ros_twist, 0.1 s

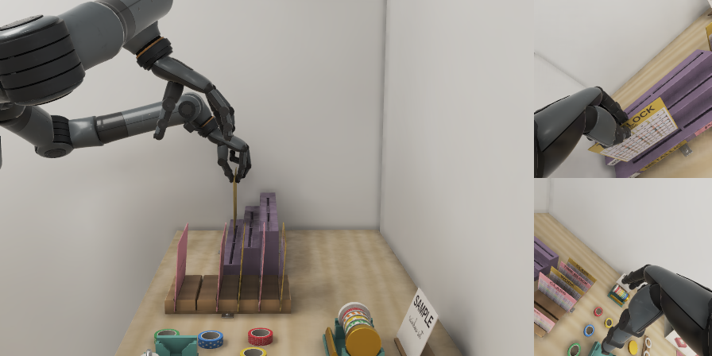R 505 -24 374, 0 0 -100, 100 0 0, 96, tips 17 -13 122, 29 106 123, 6 107 125, -18 107 121. L 597 523 193, 7 4 -100, -99 10 -6, 0, tips 17 -39 123, 24 -53 125, 6 -53 124, -14 -43 57. Camera 541 -1160 502, 8 98 -18, 100 -8 0

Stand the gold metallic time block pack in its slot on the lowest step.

right_twist: {linear: {x: 0.000, y: 0.000, z: 0.000}, angular: {x: 0.00, y: 0.00, z: 0.00}}
right_gripper: {position: 0.096}
right_thumb: {thumb_x: 0.000, thumb_y: 0.000, thumb_z: 0.000}
right_index: {index_x: 0.000, index_y: 0.000, index_z: 0.000}
right_middle: {middle_x: 0.000, middle_y: 0.000, middle_z: 0.000}
right_ring: {ring_x: 0.000, ring_y: 0.000, ring_z: 0.000}
left_twist: {linear: {x: 0.000, y: -0.003, z: -0.021}, angular: {x: 0.00, y: 0.00, z: 0.00}}
left_gripper: {position: 0.000}
left_thumb: {thumb_x: 0.000, thumb_y: 0.000, thumb_z: 0.000}
left_index: {index_x: 0.000, index_y: 0.000, index_z: 0.000}
left_middle: {middle_x: 0.000, middle_y: 0.000, middle_z: 0.000}
left_ring: {ring_x: 0.000, ring_y: 0.000, ring_z: 0.000}
